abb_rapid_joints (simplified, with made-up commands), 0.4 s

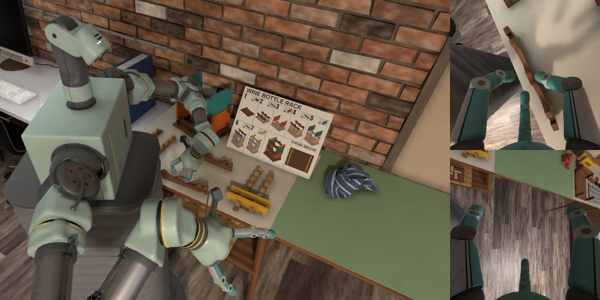R joints 52 82 -24 141 112 -92 137, 408 -308 397, 61 26 -75, 56 -81 18, 142, tips 0 -82 147, 71 41 147, -71 41 147. L joints 55 49 -87 126 -146 126 98, 245 256 78, -41 20 -89, 44 90 0, 39, tips 0 28 147, 24 -14 146, -23 -14 146. Torso joints 498. Base. Camera 323 -710 1020, 7 76 -64, 100 -4 6
T_ROB_R: MoveAbsJ [52.3,81.7,-24.5,141.3,112.5,-91.9,136.9], v10, fine, tool0;
T_ROB_R: g_MoveTo 142.1;
T_ROB_R: Set_thumb [0.0,-81.8,146.7];
T_ROB_R: Set_index [70.7,40.8,146.7];
T_ROB_R: Set_middle [-70.7,40.8,146.7];
T_ROB_L: MoveAbsJ [54.9,49.3,-87.1,126.0,-145.8,125.9,97.9], v10, fine, tool0;
T_ROB_L: g_MoveTo 38.7;
T_ROB_L: Set_thumb [0.0,27.7,146.5];
T_ROB_L: Set_index [23.7,-13.9,146.4];
T_ROB_L: Set_middle [-23.3,-13.6,146.2];
Set_torso [497.7];
Set_base [0.0,0.0,0.0];

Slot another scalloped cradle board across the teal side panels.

T_ROB_L: MoveAbsJ [50.8,48.3,-88.2,121.5,-148.3,121.5,97.5], v80, fine, tool0;
T_ROB_L: g_MoveTo 39.1;
T_ROB_L: Set_thumb [0.0,28.2,146.5];
T_ROB_L: Set_index [23.3,-14.0,145.9];
T_ROB_L: Set_middle [-23.8,-14.5,145.6];
Set_base [0.1,-0.1,0.0];
